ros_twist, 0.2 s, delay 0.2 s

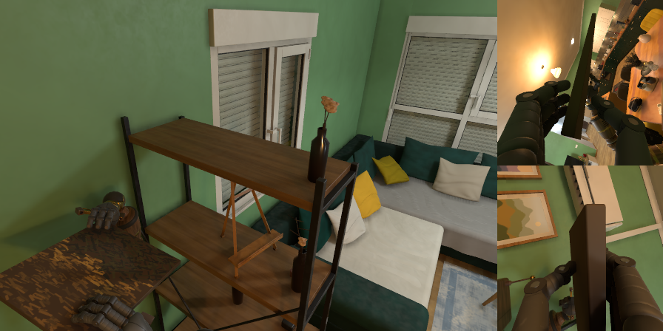R -4 -203 1637, -37 85 37, 20 -32 93, 7, tips 0 -12 143, 23 13 146, 0 12 146, -23 11 146. L 158 29 1638, -65 -74 18, -29 3 -96, 33, tips 0 27 145, 23 -24 147, 0 -24 147, -23 -24 147. Camera -151 -726 2211, 73 52 -45, 59 -81 1

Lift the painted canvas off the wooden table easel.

right_twist: {linear: {x: 0.000, y: 0.000, z: 0.000}, angular: {x: 0.00, y: 0.00, z: 0.00}}
right_gripper: {position: 0.000}
right_thumb: {thumb_x: 0.000, thumb_y: 0.000, thumb_z: 0.000}
right_index: {index_x: 0.000, index_y: 0.000, index_z: 0.000}
right_middle: {middle_x: 0.000, middle_y: 0.000, middle_z: 0.000}
right_ring: {ring_x: 0.000, ring_y: 0.000, ring_z: 0.000}
left_twist: {linear: {x: -0.002, y: -0.005, z: 0.005}, angular: {x: 0.00, y: 0.00, z: 0.00}}
left_gripper: {position: 0.018}
left_thumb: {thumb_x: 0.000, thumb_y: -0.014, thumb_z: 0.000}
left_index: {index_x: 0.000, index_y: 0.014, index_z: 0.000}
left_middle: {middle_x: 0.000, middle_y: 0.014, middle_z: 0.000}
left_ring: {ring_x: 0.000, ring_y: 0.014, ring_z: 0.000}
